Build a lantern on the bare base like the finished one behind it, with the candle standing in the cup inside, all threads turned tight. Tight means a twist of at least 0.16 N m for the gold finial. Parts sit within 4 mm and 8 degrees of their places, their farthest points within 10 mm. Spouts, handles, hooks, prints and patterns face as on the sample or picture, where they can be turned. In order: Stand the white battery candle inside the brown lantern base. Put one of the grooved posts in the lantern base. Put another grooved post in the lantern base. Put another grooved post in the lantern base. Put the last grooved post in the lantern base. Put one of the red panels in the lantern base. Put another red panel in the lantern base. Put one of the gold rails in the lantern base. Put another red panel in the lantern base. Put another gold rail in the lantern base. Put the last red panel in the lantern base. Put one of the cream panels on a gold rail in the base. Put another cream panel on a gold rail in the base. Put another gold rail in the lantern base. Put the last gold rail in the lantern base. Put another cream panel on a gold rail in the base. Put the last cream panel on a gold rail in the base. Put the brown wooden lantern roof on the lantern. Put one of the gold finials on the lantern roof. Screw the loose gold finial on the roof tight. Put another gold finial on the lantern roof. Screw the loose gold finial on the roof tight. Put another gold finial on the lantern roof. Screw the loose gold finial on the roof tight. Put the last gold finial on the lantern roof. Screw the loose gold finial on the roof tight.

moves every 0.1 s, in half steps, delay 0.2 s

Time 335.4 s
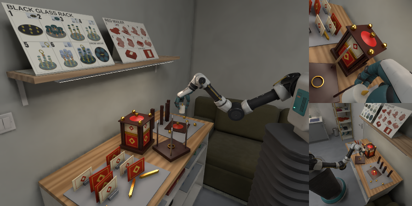C519 R547608529500600500400500493034t516522625i524571626m506572624r490540565l478540558e632603508

R448572437501476502500
R451576441501476502500
R455578448501476502500
R472584466501484502500
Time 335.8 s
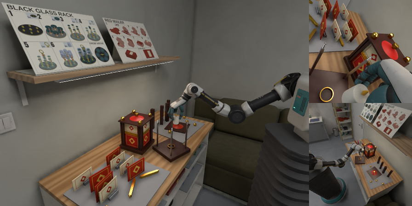C519 R536623517500600500403500476034t516522625i524571626m506572624r490540565l478540558e628603498

R490588484
R501590496
R504586499
R501580498
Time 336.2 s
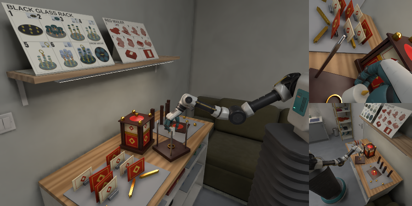C519 R531641513500600500405500469034t516522625i524571626m506572624r490540565l478540558e628604496

R501572498500500500500
R501552498
R503530497m500500501
R503512497
